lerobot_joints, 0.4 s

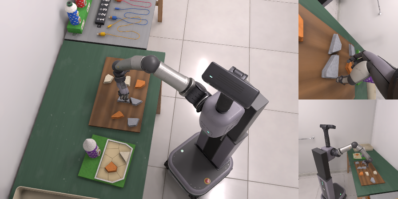R joints 142 44 -51 83 -138 76 -2, 332 -482 972, 37 -1 -93, 5 100 0, 35, tips 12 7 105, 12 72 106, 5 37 62, -8 34 55. Torso joints 830. Base. Camera 700 300 2614, -26 -37 -89, -80 60 -1
{"j1.pos": 141.9, "j2.pos": 44.3, "j3.pos": -50.7, "j4.pos": 82.5, "j5.pos": -138.3, "j6.pos": 76.1, "j7.pos": -2.1, "grip.pos": 43, "thumb_x.pos": 12.3, "thumb_y.pos": 6.9, "thumb_z.pos": 104.9, "index_x.pos": 12.4, "index_y.pos": 71.7, "index_z.pos": 105.9, "middle_x.pos": 5.2, "middle_y.pos": 36.8, "middle_z.pos": 62.1, "ring_x.pos": -8.1, "ring_y.pos": 33.6, "ring_z.pos": 55.4, "t1.pos": 830.3, "forward.pos": 0.0, "left.pos": 0.0, "turn_left.pos": 0.0}

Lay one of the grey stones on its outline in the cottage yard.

{"j1.pos": 141.5, "j2.pos": 40.3, "j3.pos": -54.8, "j4.pos": 86.8, "j5.pos": -130.1, "j6.pos": 72.1, "j7.pos": 11.7, "grip.pos": 46, "thumb_x.pos": 12.5, "thumb_y.pos": 4.9, "thumb_z.pos": 104.8, "index_x.pos": 12.2, "index_y.pos": 73.3, "index_z.pos": 105.9, "middle_x.pos": 5.2, "middle_y.pos": 36.7, "middle_z.pos": 62.2, "ring_x.pos": -8.1, "ring_y.pos": 33.6, "ring_z.pos": 55.5, "t1.pos": 830.3, "forward.pos": 0.2, "left.pos": 0.0, "turn_left.pos": 0.0}
